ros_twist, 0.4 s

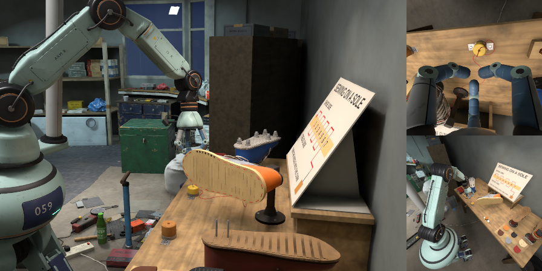R 363 368 146, 11 -17 -98, 42 90 -11, 16, tips 0 -16 133, 14 8 132, -14 8 132. Base. Camera 875 -725 505, -38 89 -23, 92 39 0

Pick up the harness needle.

twist: {linear: {x: -0.011, y: 0.005, z: 0.007}, angular: {x: -0.24, y: 0.01, z: 0.53}}
gripper: {position: 0.017}
thumb: {thumb_x: 0.000, thumb_y: 0.000, thumb_z: 0.000}
index: {index_x: 0.000, index_y: 0.000, index_z: 0.000}
middle: {middle_x: 0.000, middle_y: 0.000, middle_z: 0.000}
cmd_vel: {linear: {x: 0.000, y: 0.000}, angular: {z: 0.000}}
